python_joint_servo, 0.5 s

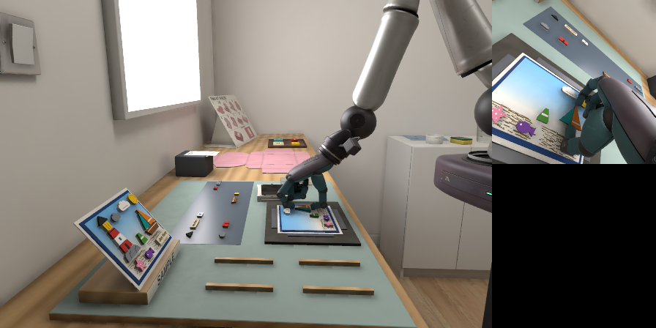R joints 37 31 17 131 8 -19 -18, 448 -128 842, 3 -1 -100, 96 -28 3, 21, tips 17 21 107, 17 71 108, 6 43 68, -10 41 60, -22 40 55. Torso joints 656. Base. Camera 703 597 1123, -16 -96 -22, -99 17 -2
arm.servo_j([0.648, 0.535, 0.290, 2.285, 0.142, -0.335, -0.312])
arm.gripper.move(0.021)
arm.move_thumb(0.017, 0.021, 0.107)
arm.move_index(0.017, 0.071, 0.108)
arm.move_middle(0.006, 0.043, 0.068)
arm.move_ring(-0.010, 0.041, 0.060)
arm.move_little(-0.022, 0.040, 0.055)
torso.move(0.656)
base.move(0.000, 0.000, 0.000)

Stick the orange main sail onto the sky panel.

arm.servo_j([0.646, 0.470, 0.269, 2.290, 0.160, -0.211, -0.323])
arm.gripper.move(0.022)
arm.move_thumb(0.017, 0.022, 0.107)
arm.move_index(0.017, 0.072, 0.108)
arm.move_middle(0.006, 0.044, 0.074)
arm.move_ring(-0.010, 0.041, 0.064)
arm.move_little(-0.021, 0.039, 0.058)
